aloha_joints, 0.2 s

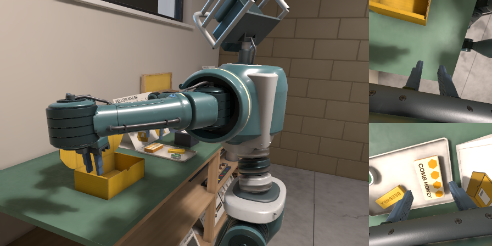R joints 68 43 -66 48 72 -85 -85, 573 -434 80, 0 -2 -100, 100 -4 0, 72. L joints 86 59 -92 113 93 -78 -38, 415 219 162, -2 -18 -98, -100 1 1, 30. Torso joints 449. Base. Camera -160 870 526, 38 -89 -24, -91 -40 5
[1.502, 1.035, -1.611, 1.969, 1.622, -1.356, -0.666, 0.27, 1.179, 0.746, -1.155, 0.842, 1.250, -1.490, -1.478, 0.66, 0.449, 0.000, 0.000, 0.000]

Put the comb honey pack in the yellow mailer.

[1.502, 1.036, -1.611, 1.969, 1.622, -1.356, -0.666, 0.27, 1.133, 0.720, -1.154, 0.797, 1.241, -1.433, -1.496, 0.66, 0.449, 0.000, 0.000, 0.000]
